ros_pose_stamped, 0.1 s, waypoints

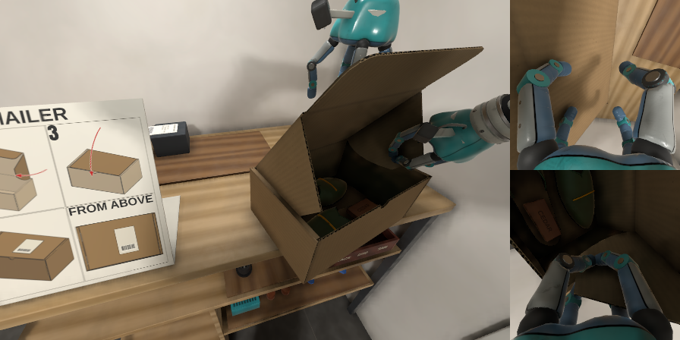R 568 -98 953, 45 47 -76, 89 -23 38, 0, tips 0 -7 121, 8 0 122, 0 7 122, -7 0 122. L 525 37 1067, 5 8 -100, -14 99 7, 81, tips 0 47 124, 46 0 123, 0 -47 124, -47 0 123. Base. Head 24 36. Camera 156 35 1153, 74 33 -59, 41 -91 0
right_pose: {position: {x: 0.5685, y: -0.0976, z: 0.9532}, orientation: {x: -0.706, y: -0.619, z: -0.343, w: 0.029}}
right_gripper: {position: 0.0005}
right_thumb: {thumb_x: 0.0000, thumb_y: -0.0068, thumb_z: 0.1206}
right_index: {index_x: 0.0080, index_y: 0.0000, index_z: 0.1221}
right_middle: {middle_x: 0.0000, middle_y: 0.0070, middle_z: 0.1224}
right_ring: {ring_x: -0.0071, ring_y: 0.0000, ring_z: 0.1223}
left_pose: {position: {x: 0.5248, y: 0.0371, z: 1.0666}, orientation: {x: -0.071, y: 0.996, z: 0.036, w: 0.029}}
left_gripper: {position: 0.0810}
left_thumb: {thumb_x: 0.0000, thumb_y: 0.0474, thumb_z: 0.1237}
left_index: {index_x: 0.0465, index_y: 0.0000, index_z: 0.1233}
left_middle: {middle_x: 0.0000, middle_y: -0.0470, middle_z: 0.1236}
left_ring: {ring_x: -0.0466, ring_y: 0.0000, ring_z: 0.1234}
base: {forward: 0.0000, left: 0.0000, turn_left: 0.000}
head: {pan: 0.418, tilt: 0.628}

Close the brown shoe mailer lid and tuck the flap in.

right_pose: {position: {x: 0.5749, y: -0.1035, z: 0.9516}, orientation: {x: -0.685, y: -0.642, z: -0.343, w: 0.018}}
right_gripper: {position: 0.0000}
right_thumb: {thumb_x: 0.0000, thumb_y: 0.0082, thumb_z: 0.1097}
right_index: {index_x: -0.0211, index_y: 0.0010, index_z: 0.0990}
right_middle: {middle_x: 0.0000, middle_y: -0.0211, middle_z: 0.0994}
right_ring: {ring_x: 0.0209, ring_y: 0.0010, ring_z: 0.0993}
left_pose: {position: {x: 0.5242, y: 0.0372, z: 1.0659}, orientation: {x: -0.070, y: 0.996, z: 0.036, w: 0.029}}
left_gripper: {position: 0.0808}
left_index: {index_x: 0.0468, index_y: 0.0000, index_z: 0.1233}
left_middle: {middle_x: 0.0000, middle_y: -0.0470, middle_z: 0.1238}
left_ring: {ring_x: -0.0469, ring_y: 0.0000, ring_z: 0.1234}
head: {pan: 0.415, tilt: 0.627}
